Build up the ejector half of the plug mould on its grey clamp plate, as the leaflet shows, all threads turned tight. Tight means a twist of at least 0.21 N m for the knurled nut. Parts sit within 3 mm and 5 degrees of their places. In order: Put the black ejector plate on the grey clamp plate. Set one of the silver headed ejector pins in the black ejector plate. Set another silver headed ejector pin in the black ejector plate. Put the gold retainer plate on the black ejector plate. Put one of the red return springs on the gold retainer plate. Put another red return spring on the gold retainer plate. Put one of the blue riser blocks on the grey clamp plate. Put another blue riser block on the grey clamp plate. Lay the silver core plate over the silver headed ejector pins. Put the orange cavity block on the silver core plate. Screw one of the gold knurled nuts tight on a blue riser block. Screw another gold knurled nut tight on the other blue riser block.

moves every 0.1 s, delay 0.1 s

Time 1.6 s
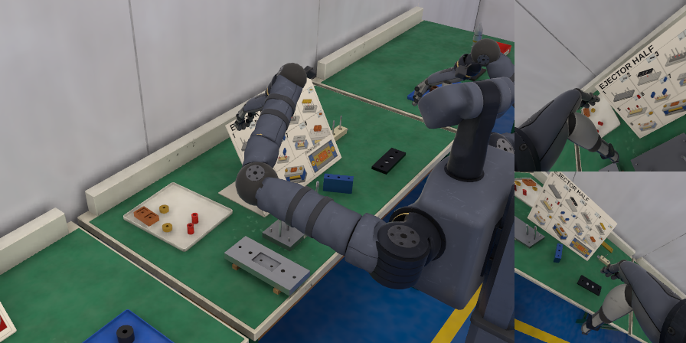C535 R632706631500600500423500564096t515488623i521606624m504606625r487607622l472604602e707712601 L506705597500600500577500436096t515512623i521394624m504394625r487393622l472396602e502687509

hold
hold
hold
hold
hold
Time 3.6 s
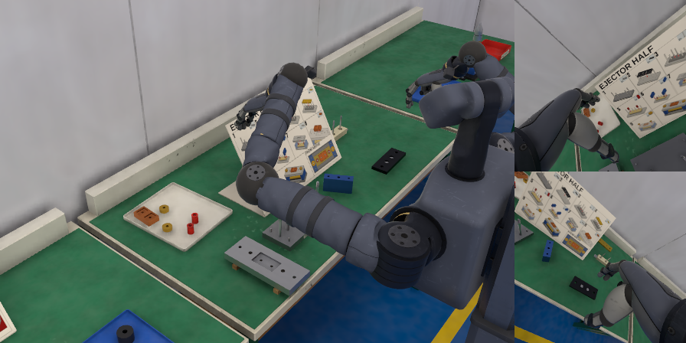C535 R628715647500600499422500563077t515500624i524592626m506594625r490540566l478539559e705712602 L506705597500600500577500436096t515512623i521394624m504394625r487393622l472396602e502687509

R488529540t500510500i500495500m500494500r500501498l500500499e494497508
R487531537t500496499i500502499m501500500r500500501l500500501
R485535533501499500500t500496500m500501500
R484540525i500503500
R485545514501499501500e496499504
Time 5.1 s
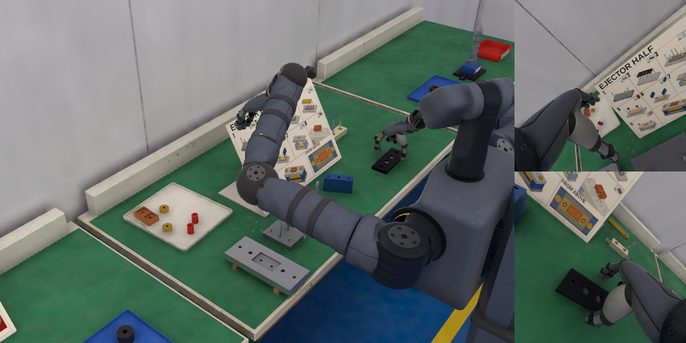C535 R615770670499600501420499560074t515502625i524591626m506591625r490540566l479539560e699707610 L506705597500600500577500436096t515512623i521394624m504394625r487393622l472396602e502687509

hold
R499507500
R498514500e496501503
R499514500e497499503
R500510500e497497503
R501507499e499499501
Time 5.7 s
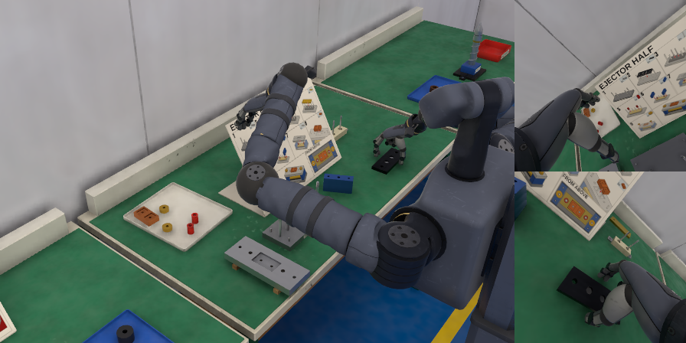C535 R614775670499600501420498560074t515502625i524591626m506591625r490540566l479539560e698707611 L506705597500600500577500436096t515512623i521394624m504394625r487393622l472396602e502687509

hold
hold
R500501500
Rt500503500i500497500m500496500
Rt500511500i500489500m500488500
Ri500489500
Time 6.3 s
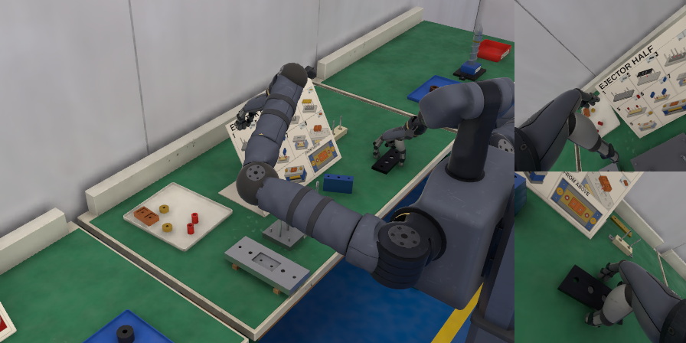C535 R614776670499600501420499560072t515503625i524589626m506589625r490540566l479539560e697706612 L506705597500600500577500436096t515512623i521394624m504394625r487393622l472396602e502687509

Rt500511500i500489500m500488500
Rt500510500i500489500m500490500
Rt500510500i500501500m500501500
Rt501507500i500498500m500497499r500500499l500500499
Rt502521497i499491498m500491497r500500497l500500498
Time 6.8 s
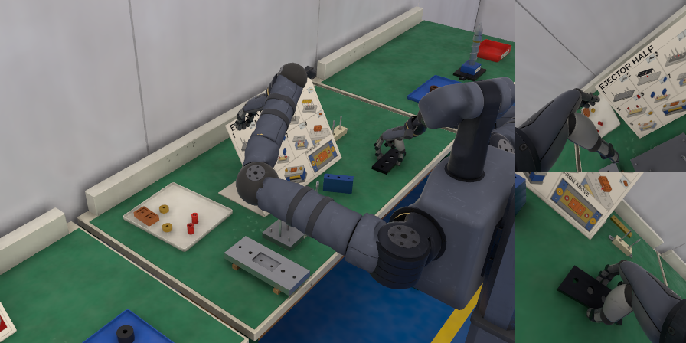C535 R614776670499600501420499560053t515511625i524579626m506579626r490540566l479539560e697706612 L506705597500600500577500436096t515512623i521394624m504394625r487393622l472396602e502687509

Rt503533492i498482496m500482494l500500497
Rt503536491i498481496m500481494r500500497l501500497
Rt503538490i498479496m499479494r500500497
Rl501501498
Rr499500497l500500498
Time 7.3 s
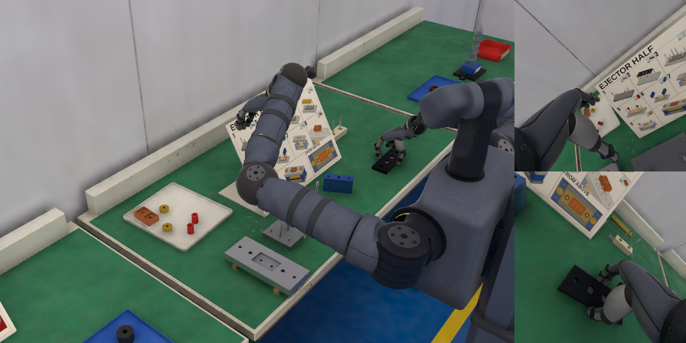C535 R614776670499600501420499560050t515513625i523577625m506577625r491540561l479540556e697706612 L506705597500600500577500436096t515512623i521394624m504394625r487393622l472396602e502687509

Rl500500498
Rr500500497l500500498
hold
Rr500501498l500501498e501506498
Re502512496
Re502517495
Rr500501499l500501499e502520494
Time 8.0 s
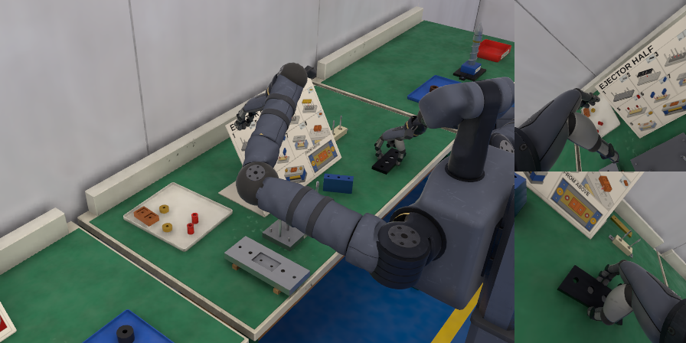C535 R614776670499600501420499560050t515513625i523577626m506577625r490541557l479541552e698708611 L506705597500600500577500436096t515512623i521394624m504394625r487393622l472396602e502687509

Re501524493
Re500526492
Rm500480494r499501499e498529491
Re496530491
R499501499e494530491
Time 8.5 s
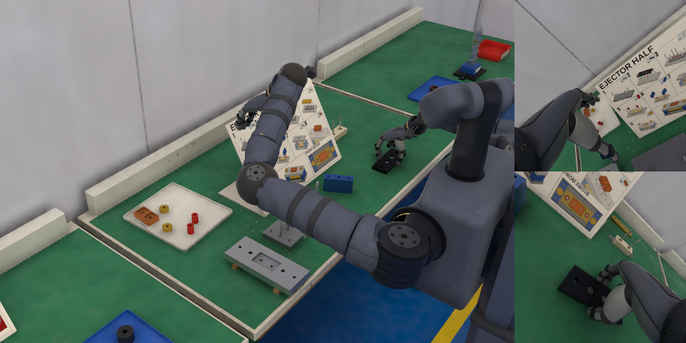C535 R615776670499600501420499560050t515513625i523577626m506577625r490542556l478541551e697721608 L506705597500600500577500436096t515512623i521394624m504394625r487393622l472396602e502687509

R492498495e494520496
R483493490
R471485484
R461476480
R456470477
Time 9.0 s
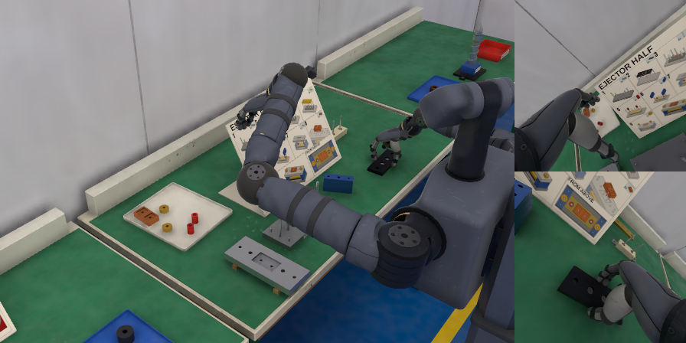C535 R608774666499600500420499560050t514512625i523577626m507577625r490542556l478542551e694728608 L506705597500600500577500436096t515512623i521394624m504394625r487393622l472396602e502687509

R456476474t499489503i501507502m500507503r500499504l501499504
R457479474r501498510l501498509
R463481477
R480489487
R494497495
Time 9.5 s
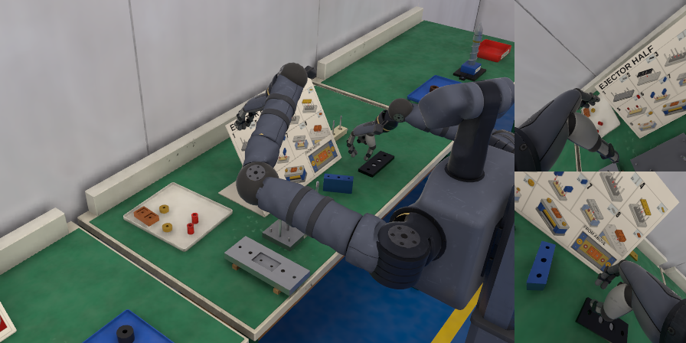C535 R585761653499600501420499560031t515524624i523570625m506571625r490540565l479539559e680730616 L506705597500600500577500436096t515512623i521394624m504394625r487393622l472396602e502687509

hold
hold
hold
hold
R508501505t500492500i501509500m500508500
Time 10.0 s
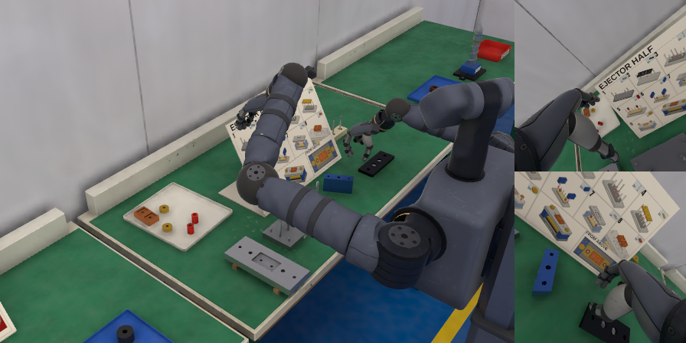C535 R583760652499600501420499560034t515522624i523571625m506571625r491540566l479540560e679731617 L506705597500600500577500436096t515512623i521394624m504394625r487393622l472396602e502687509

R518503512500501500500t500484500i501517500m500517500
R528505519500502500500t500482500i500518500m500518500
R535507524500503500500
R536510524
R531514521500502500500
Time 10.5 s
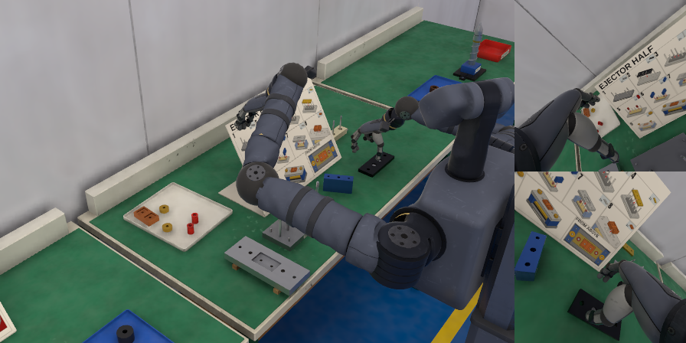C535 R595763660499600501422499563070t515504625i524590626m506590625r491540566l479540560e688724614 L506705597500600500577500436096t515512623i521394624m504394625r487393622l472396602e502687509

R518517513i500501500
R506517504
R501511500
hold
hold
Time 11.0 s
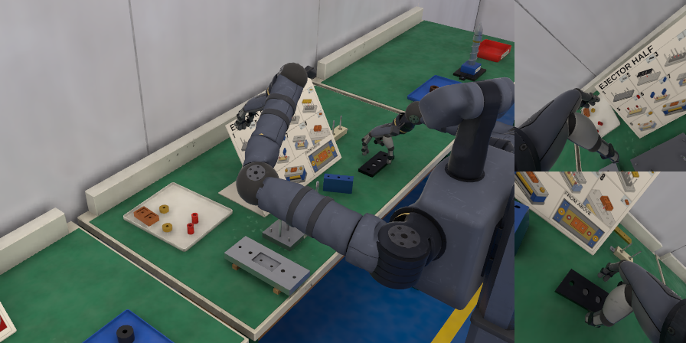C535 R603770666499600501423499564074t515502624i523591625m506591625r491540566l479540560e692724611 L506705597500600500577500436096t515512623i521394624m504394625r487393622l472396602e502687509

hold
hold
R499507500
R499514499
R500515499
R500511500
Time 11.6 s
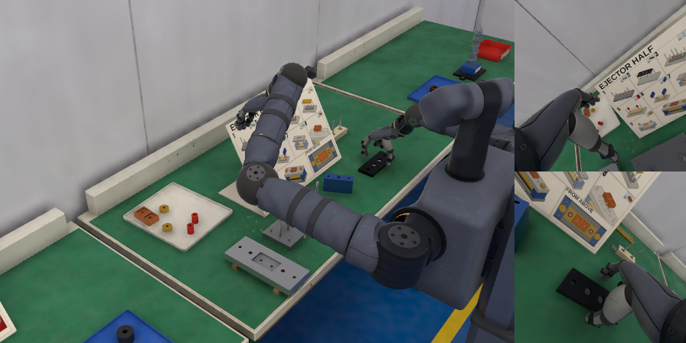C535 R603773666499600501423499564074t515502624i523591625m506591625r491540566l479540560e692725611 L506705597500600500577500436096t515512623i521394624m504394625r487393622l472396602e502687509

R500506500
hold
R500501500
hold
Rt500504500i500496500m500496500
Rt500512500i500488500m500488500
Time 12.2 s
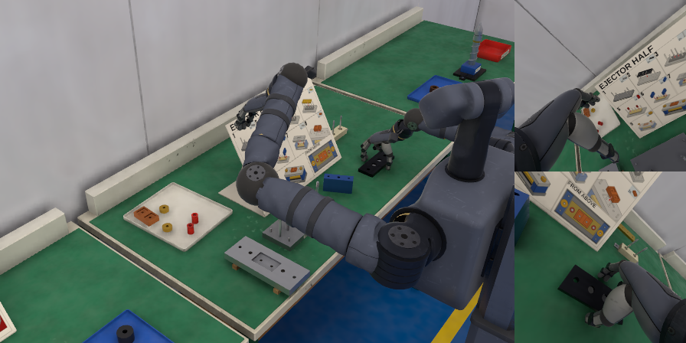C535 R603776666499600501423499564074t515502624i523591625m506591625r491540566l479540560e692727610 L506705597500600500577500436096t515512623i521394624m504394625r487393622l472396602e502687509

Rm500488500
Rt500512500i500489500m500488500
Rt500511500i500490500m500490500
Rt500501500i500499500m500500501
Rt501513499i499495499m500495499r500500499l500500499
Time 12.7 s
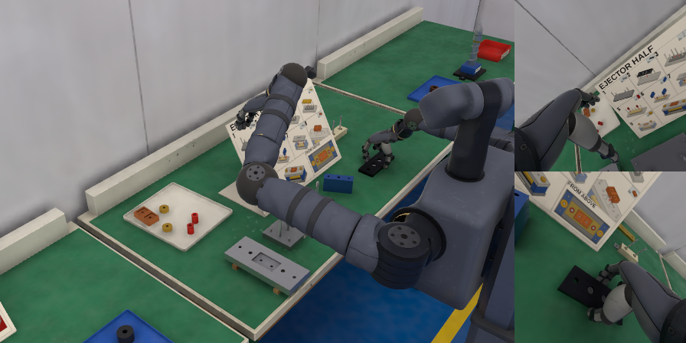C535 R603776666499600501423499564052t515511625i524578626m506578626r491540566l479540560e692727610 L506705597500600500577500436096t515512623i521394624m504394625r487393622l472396602e502687509

Rt502528495i499488498m500489497r500500497l500500497
Rt503538490i499482496m499483494
Rt503537491r500500497l501500497
Rt503538490i498479496m499480494r499500497
Rl501500498
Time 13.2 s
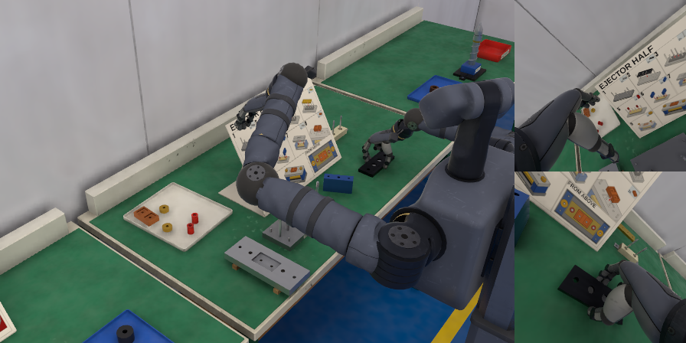C535 R603776666499600501423499564050t515513624i524578625m506578625r491540562l479540556e692727610 L506705597500600500577500436096t515512623i521394624m504394625r487393622l472396602e502687509

Rr500500497l500500498
R498501500
R491497498r500501497l500500498
R480493497
R466485495t504539489r500501498l500501498
R456478494
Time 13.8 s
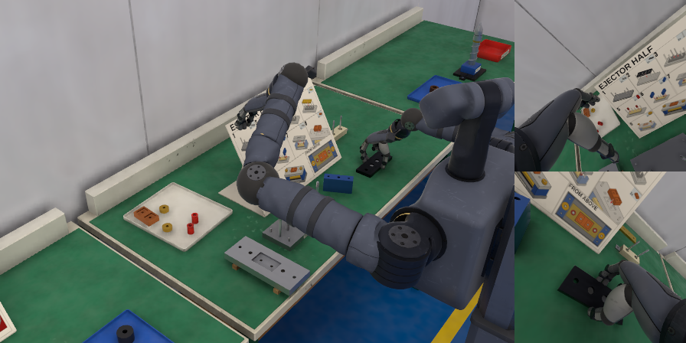C535 R599776665499600500423500564050t514513625i523577626m506577625r490541558l479540553e689729612 L506705597500600500577500436096t515512623i521394624m504394625r487393622l472396602e502687509

R453472491
R453473488t504539489r499501499l500501499
R454474484
R455475481
R458475476501499501500
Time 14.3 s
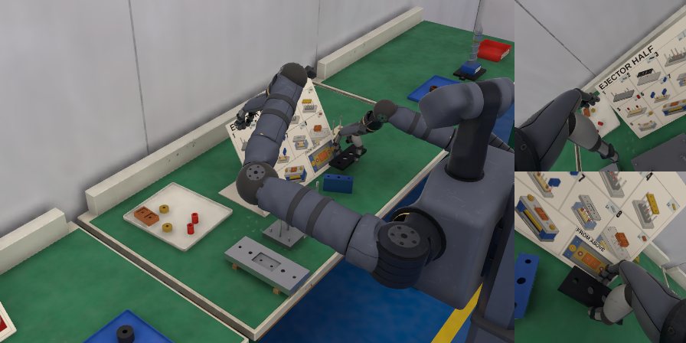C535 R575765659499600500423499564050t514513624i523577626m506578625r490542556l478541551e667738618 L506705597500600500577500436096t515512623i521394624m504394625r487393622l472396602e502687509

R461476472
R464477467
R467478463
R471479460
R474480457500499500500
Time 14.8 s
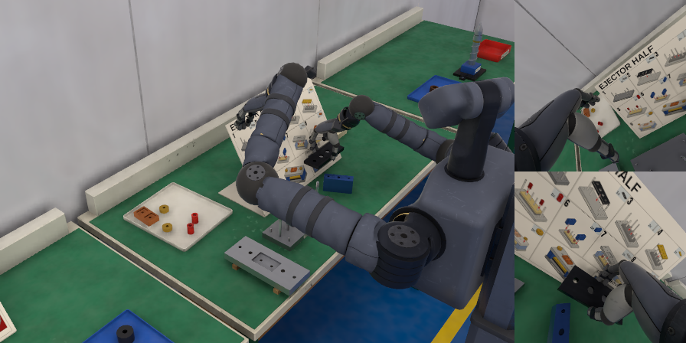C535 R554753644499600501423498563050t515513624i523577626m506578625r490542556l478541551e645741621 L506705597500600500577500436096t515512623i521394624m504394625r487393622l472396602e502687509

R478481454
R482482453
R484483452
R485484451
R485483451
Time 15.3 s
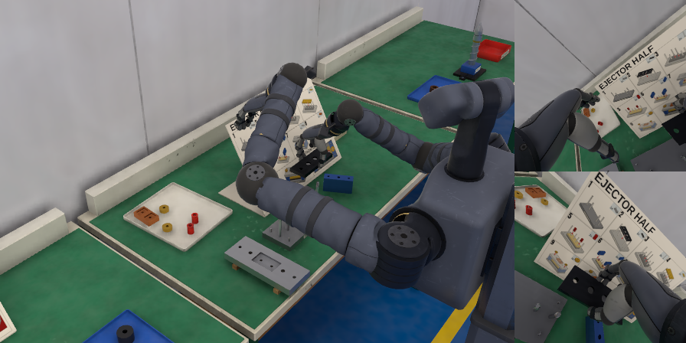C535 R542745619499600501422498563050t515513625i523577626m506578625r490542556l478541551e627742618 L506705597500600500577500436096t515512623i521394624m504394625r487393622l472396602e502687509

R485484451e466487496
R485490450e471477502
R486498453e475475504
R489515464e487483504
R493528477e498499500
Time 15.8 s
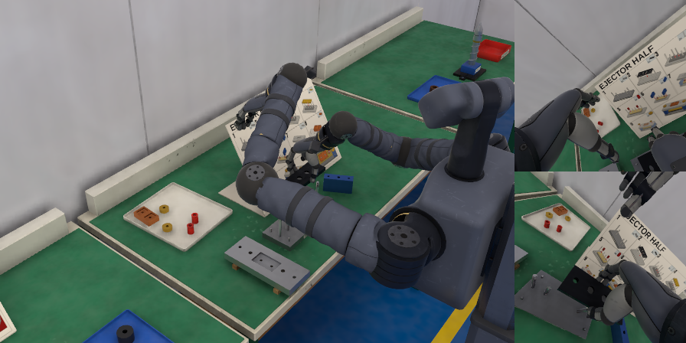C535 R534740592498600501422498563050t515513625i523577626m506578625r490542556l478541551e610734616 L506705597500600500577500436096t515512623i521394624m504394625r487393622l472396602e502687509

R498529489e504509497
R500521496499499500500e506510497
R500509499500499500500e504505499
Re501501500
hold
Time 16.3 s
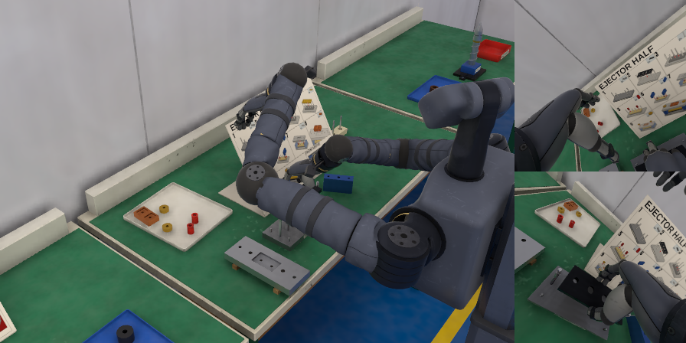C535 R532753586499600501422499562050t515513625i523577626m506578625r490542556l478541551e611736616 L506705597500600500577500436096t515512623i521394624m504394625r487393622l472396602e502687509

hold
R501497500
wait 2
R501497499
hold
R501497500
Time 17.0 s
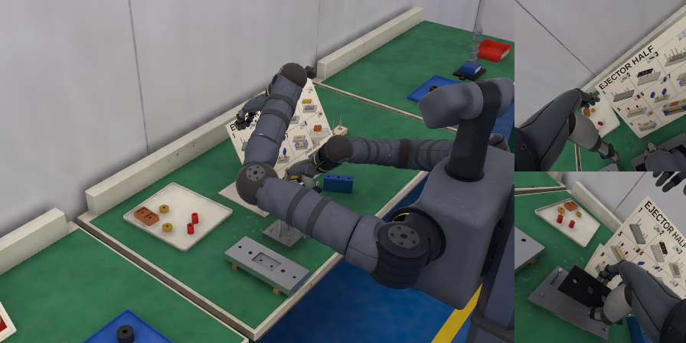C535 R532753586499600501422498562050t515513625i523577626m506578625r490542556l478541551e611736616 L506705597500600500577500436096t515512623i521394624m504394625r487393622l472396602e502687509

hold
hold
R501498499
R501500500499500500500
R501502500498500499500
R500502500
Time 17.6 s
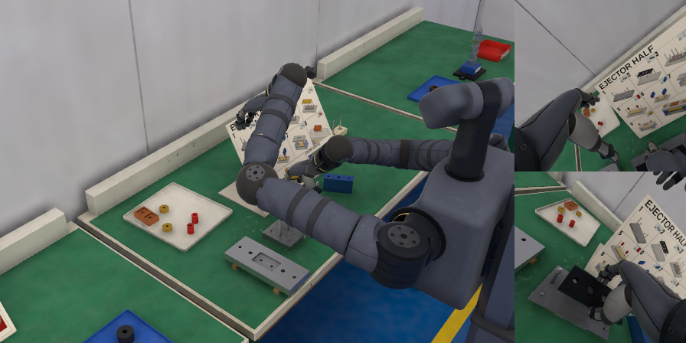C535 R532753586499600500422499562050t515513625i523577626m506578625r490542556l478541551e611737616 L506705597500600500577500436096t515512623i521394624m504394625r487393622l472396602e502687509

R500502500499500500500
R500502500
R501501500
R501501499
R501501499
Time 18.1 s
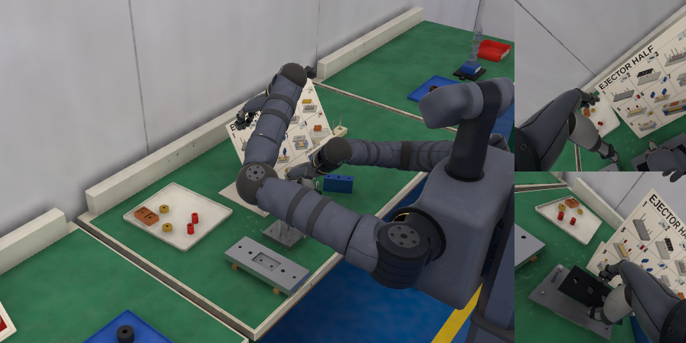C535 R532756586500600499422501562050t515513625i523577626m506578625r490542556l478541551e612738616 L506705597500600500577500436096t515512623i521394624m504394625r487393622l472396602e502687509

hold
hold
hold
R500505499
R500514500
R501519500
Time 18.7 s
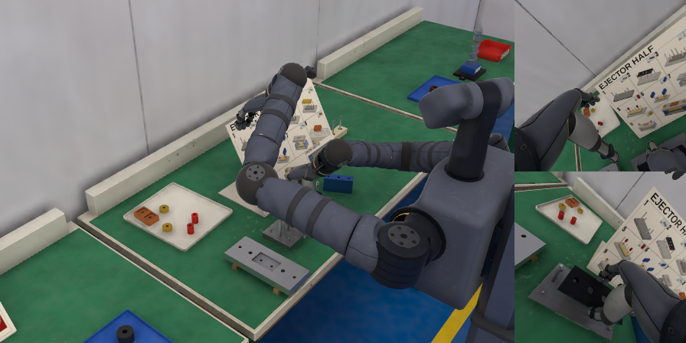C535 R532758586499600499422500562050t515513625i523577626m506578625r490542556l478541551e613739615 L506705597500600500577500436096t515512623i521394624m504394625r487393622l472396602e502687509

R501518500
R501518499
R500517499
R500513500e505503500
R501507500e503500501
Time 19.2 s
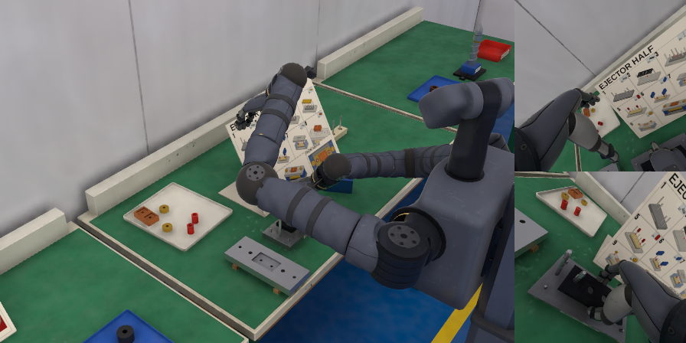C535 R532769586500600499422501562050t515513625i523577626m506578625r490542556l478541551e617744614 L506705597500600500577500436096t515512623i521394624m504394625r487393622l472396602e502687509

R501501500e501500500
R501499499
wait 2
R501500499t501520497i499490499m500490498
Rt500499500i500499500m500499500
R501499499t500499500i500501500m500501500
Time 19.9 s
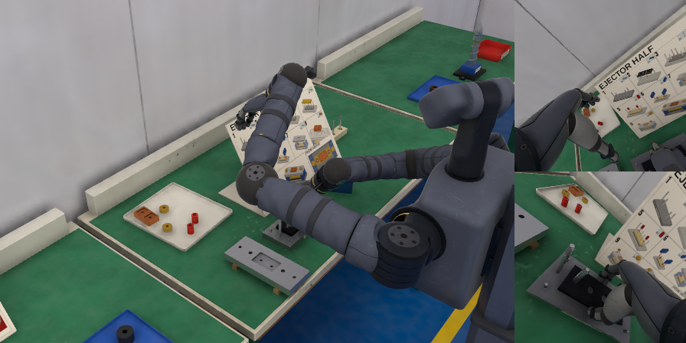C535 R532771586499600499422500562050t515513625i523578626m506578625r490542556l478541551e618744614 L506705597500600500577500436096t515512623i521394624m504394625r487393622l472396602e502687509

R500497500t500498500i500503500m500503500
R500493500t500497500i500503500m500503500
R500488500t500493500i500507500m500507500r500499502l500499501
R500486499t500492500i500509500m500509500r501497503l500499504
R500486500t500495500r500499506l500499503
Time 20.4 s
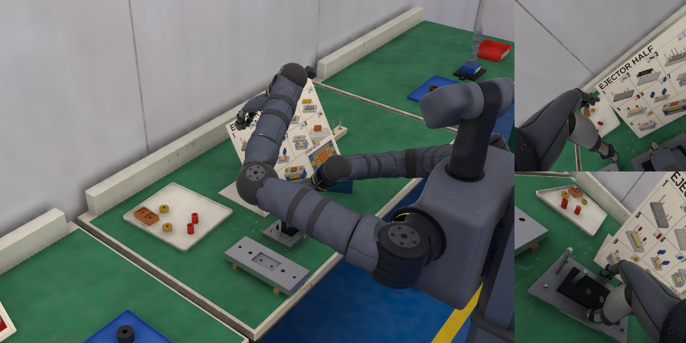C535 R532769586499600499422500562060t515507625i524583626m506583626r490542557l478541552e617743614 L506705597500600500577500436096t515512623i521394624m504394625r487393622l472396602e502687509

R500491500t500499500r500500504l501498503
Rt500501500r500500503l501498503
Rr500500502l501499503
Rt500501500r500500502
Rr500500502l500500502
Rr500500502
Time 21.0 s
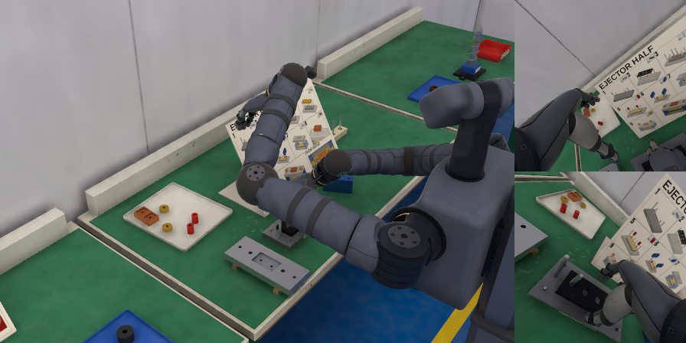C535 R532765586499600499422500562071t515504625i524590626m506590626r490540564l479539558e616742614 L506705597500600500577500436096t515512623i521394624m504394625r487393622l472396602e502687509

Rr500500502
R500501500l500501501
hold
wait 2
R500491500
R500482500
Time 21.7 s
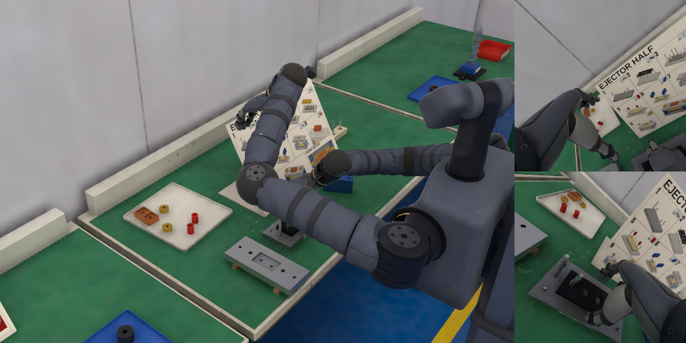C535 R532765586499600499422500562071t515504625i524590626m506590626r490540566l478539560e616742614 L506705597500600500577500436096t515512623i521394624m504394625r487393622l472396602e502687509

R499471500e489485505
R500463500
R500460499501500500500
R500463499e485476505
R500471500501500499500e490472509
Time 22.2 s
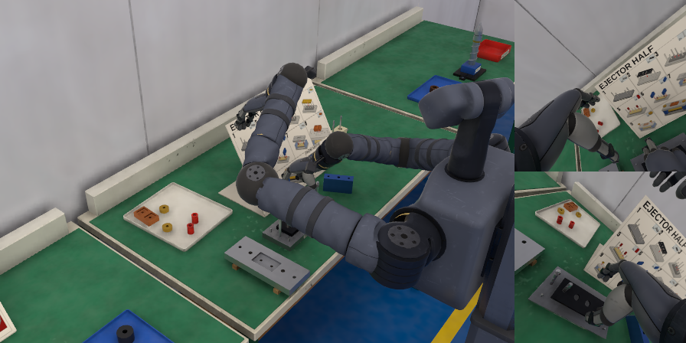C535 R532749586499600499422500562071t515504625i524590626m506590626r490540566l478539560e610735616 L506705597500600500577500436096t515512623i521394624m504394625r487393622l472396602e502687509

R500481501e495475509
R500491501e498485505
R500497500
hold
hold
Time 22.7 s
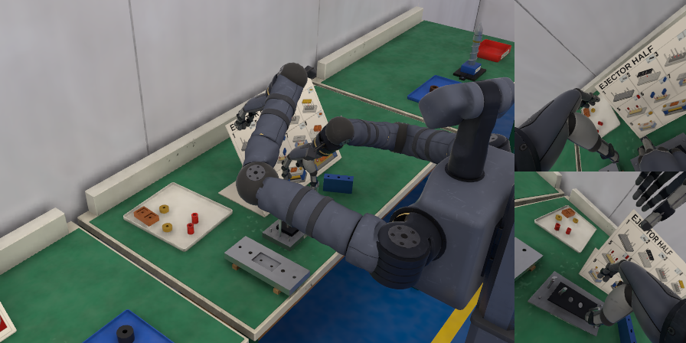C535 R532740586500600500422500562071t515504625i524590626m506590626r490540566l478539560e607725619 L506705597500600500577500436096t515512623i521394624m504394625r487393622l472396602e502687509

B502500497
B506500487
B513500474
R500501503 L501501503 B520499461
B526499451
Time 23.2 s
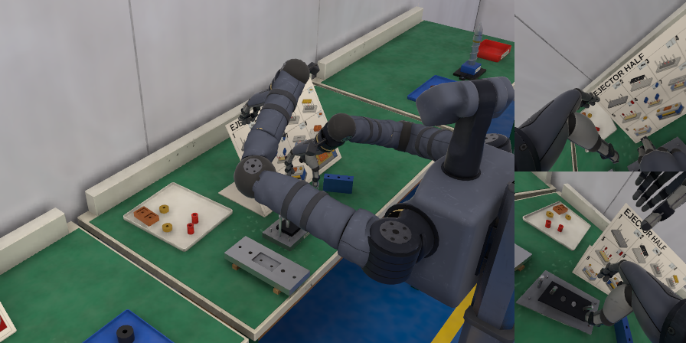C535 R535740593500600500426500567071t515504625i524590626m506590626r490540566l478539560e610725622 L509705605500600500573500431096t515512623i521394624m504394625r487393622l472396602e501687516

R501501503 B530499444
L500500501 B534498437
R501499499500501500500 B536498430
R501500501 B536498429
B535498430
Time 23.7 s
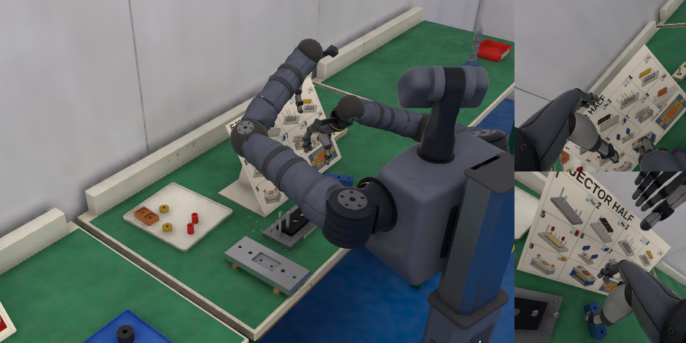C535 R549740625500600500445500583071t515504625i524590626m506590626r490540566l478539560e628725633 L527705643500600500554500416096t515512623i521394624m504394625r487393622l472396602e497687556

B533498433
L501499499 B529498440
B524499450
R500499498 L500499498 B518499463
B512499475
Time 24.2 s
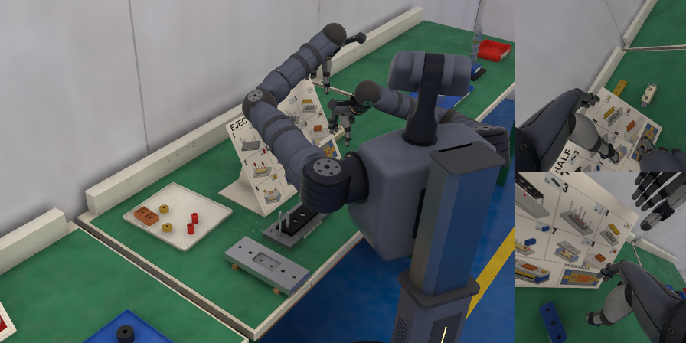C535 R569740650500600500465500594071t515504625i524590626m506590626r490540566l478539560e649725640 L552705672500600500534500406096t515512623i521394624m504394625r487393622l472396602e503687595

R498499498 B505500488
R498499498 L498499497
hold
L499499499
R500500501500499500500
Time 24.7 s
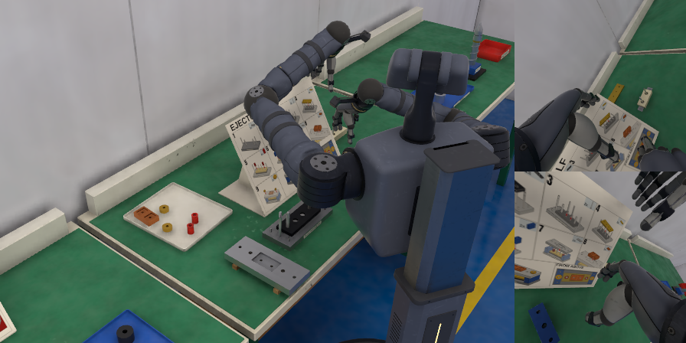C535 R571740652500600500467500595071t515504625i524590626m506590626r490540566l478539560e652725640 L554705674500600500531500405096t515512623i521394624m504394625r487393622l472396602e505687602

hold
hold
hold
hold
Rt500499500i499502500m500496499
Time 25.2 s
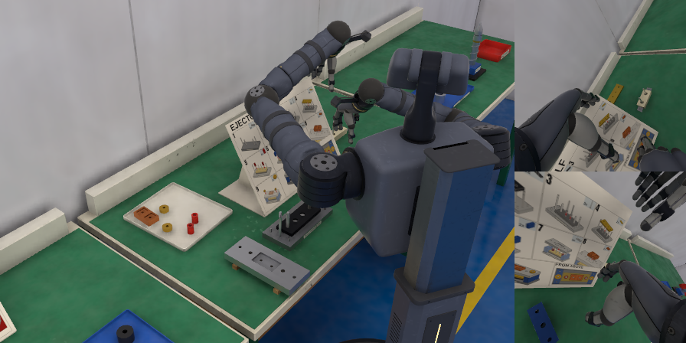C535 R571740652500600500467500594071t515504625i524590626m506590626r490540566l478539560e652725640 L555705675500600500531500405096t515512623i521394624m504394625r487393622l472396602e505687602

Rt500494500i497507500m499481492
Rt500489500i494512499m499460473
Rt501487499i494513498m500461458
Rt501490498i495508498m503477464
Rm501493480
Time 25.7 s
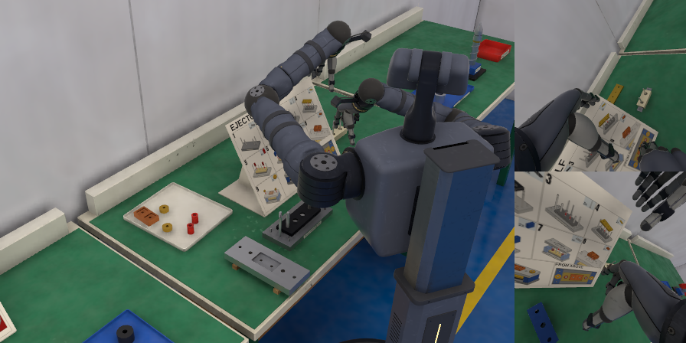C535 R571740652500600500467500594069t515491624i517604624m506546590r490540566l478539560e653725640 L555705675500600500531500405096t515512623i521394624m504394625r487393622l472396602e505687602

Rm500498493
Rm500500495
R500500501t500508501i500497501 L499499499
R502501509500499500500t500517502i500489502 L493495497500502500500
R503502519500498500500i500489501m500500499 L484490495500505500500
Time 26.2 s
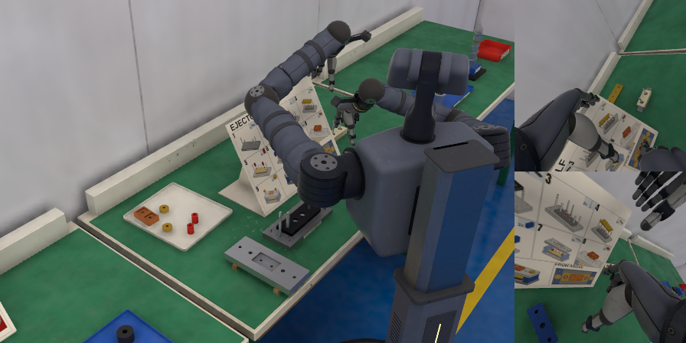C535 R571740653500600500467500594066t516493624i515604624m506543575r490540566l478539560e653725640 L554705675500600500530500405096t515512623i521394624m504394625r487393622l472396602e505687602

R503503532501496501500t500512500i500487500 L475485492500510500500
R502503543502494501500t500510500i500489500 L468481489500514500500
R502503549502493501500t499512500i499488500 L466480488500516500500
R500503551502492501500t500512500i500488500 L467481489500515500500
R498502552502492501500t500510500i500488500 L474484491500512500500
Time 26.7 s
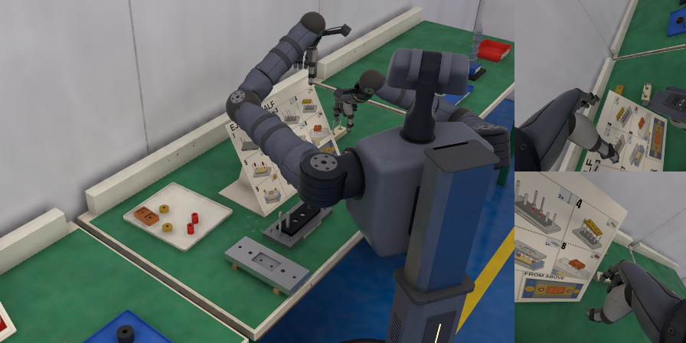C535 R573742674499600501457498590034t515513625i515582625m506543575r490540566l478539560e658724640 L539696669500600500508500400096t515512623i521394624m504394625r487393622l472396602e493686595

R497501552502492501500t500509500i500488500 L481489494500508500500
R497502551503492502500t500508500i500489500e492491504 L490495497
R496504550503492502500t500503500i500495500 L497498499
R497513543502493502500t500504500i500496500
R498524533502494501500t500503499i500496499
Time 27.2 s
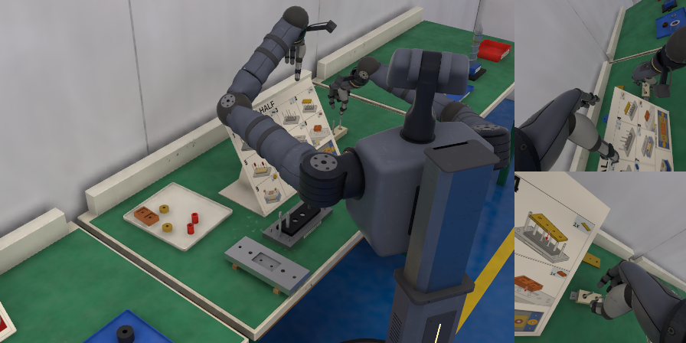C535 R571744702497600504444495583016t515525625i515568626m506543574r490540566l478539560e654720642 L532692667500600501498501400096t515512623i521394624m504394625r487393622l472396602e487686591

R498526518t501511497i501489497m500500498r500501498l501500498
R499522506t500503499i500497499m500501500r500501500l501500500
R499513500t500506499i500495499m500500498r500500499l500500499
R500504499t500509498i501492498m500500497r500500497l500500497
R500501499t499496501i499505501m500500501r500500501l500500501
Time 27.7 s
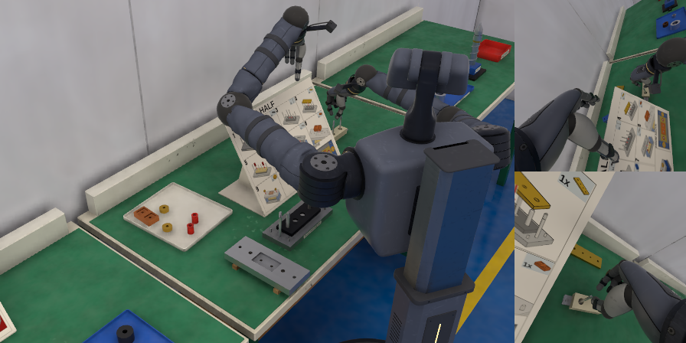C535 R570754709497600506441493581003t515533623i516559624m506544573r490540565l479539559e651723641 L532692667500600500499500400096t515512623i521394624m504394625r487393622l472396602e487686591

Ri499508502r500500502
Rr500500502l500500502
Rt500497501
hold
R499499499
hold
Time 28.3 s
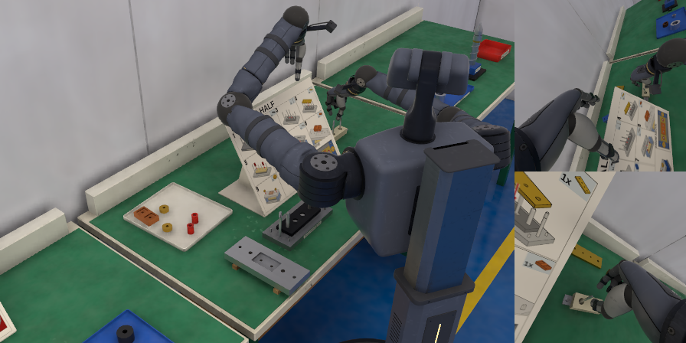C535 R570754708496600506441493581011t515528625i515565625m506544574r490540566l479539559e651723641 L532692667500600500499500400096t515512623i521394624m504394625r487393622l472396602e487686591

hold
R500500500
hold
R500505500
R500514500
R500520501
R500518501
